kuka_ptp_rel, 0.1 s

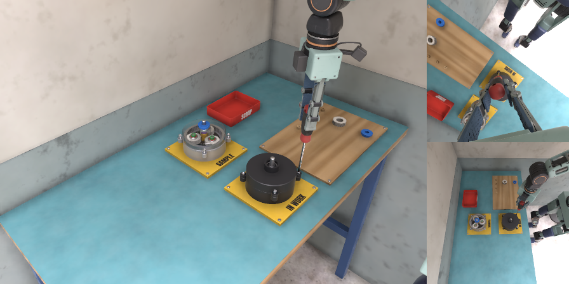R joints -13 11 -9 112 2 56 131, 445 32 1093, 1 0 -100, -78 63 -1, 32. Torso joints 417. Base. Camera 83 720 1583, 56 -57 -60, -72 -70 -1

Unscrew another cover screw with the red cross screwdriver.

PTP_REL {A1 1.11, A2 -0.08, A3 1.43, A4 0.13, A5 -0.33, A6 -0.24, A7 -11.21}
GRIP(0.2)
